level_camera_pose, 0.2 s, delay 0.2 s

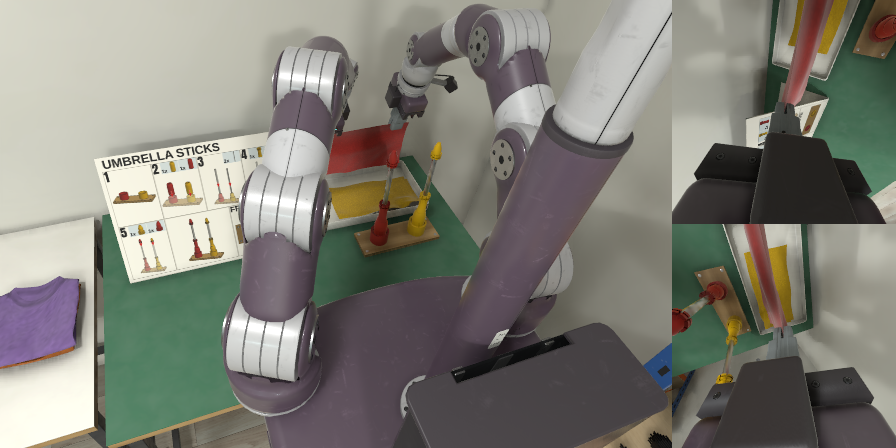R 175 623 908, -10 96 28, -31 -29 91, 2. L -5 625 846, -13 92 37, 29 40 -87, 2. Base. Camera 1680, 4 74 68, 100 -5 0
R544656477490596528469471591002 L499656461487592537529540413002 B500500500

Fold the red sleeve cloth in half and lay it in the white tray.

R552665498487592538471460587000 L507665482482584551526554420000
